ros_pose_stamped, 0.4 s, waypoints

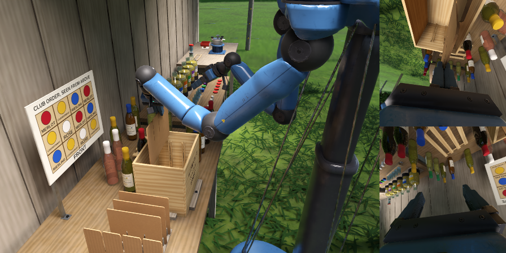R 443 -392 454, 70 -34 -63, 44 90 0, 94. L 565 -105 419, -2 -51 -86, 100 0 -2, 6. Base. Camera 200 920 922, 20 -86 -47, -98 -22 -2
right_pose: {position: {x: 0.4429, y: -0.3924, z: 0.4536}, orientation: {x: 0.203, y: 0.879, z: -0.098, w: 0.421}}
right_gripper: {position: 0.0940}
left_pose: {position: {x: 0.5647, y: -0.1051, z: 0.4193}, orientation: {x: 0.679, y: 0.685, z: -0.193, w: 0.179}}
left_gripper: {position: 0.0060}
base: {forward: 0.0000, left: 0.0000, turn_left: 0.000}

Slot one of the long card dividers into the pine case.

right_pose: {position: {x: 0.4429, y: -0.3923, z: 0.4536}, orientation: {x: 0.203, y: 0.879, z: -0.098, w: 0.421}}
left_pose: {position: {x: 0.5642, y: -0.1129, z: 0.2723}, orientation: {x: 0.683, y: 0.687, z: -0.181, w: 0.169}}
left_gripper: {position: 0.0000}
base: {forward: 0.0001, left: 0.0001, turn_left: 0.000}
